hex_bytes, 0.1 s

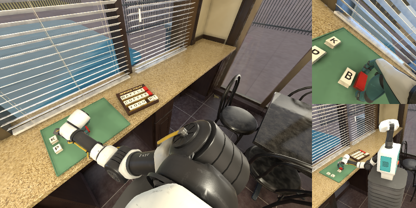R -441 648 407, 0 100 0, -69 0 73, 61, tips 15 9 124, 24 84 125, 6 84 125, -10 40 66, -22 39 60. Base. Head -56 46. Camera 677, 0 72 69, 100 0 0

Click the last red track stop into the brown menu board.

8008008008008008006E68008548008007B28008017B5800800800800800800800800800800800800
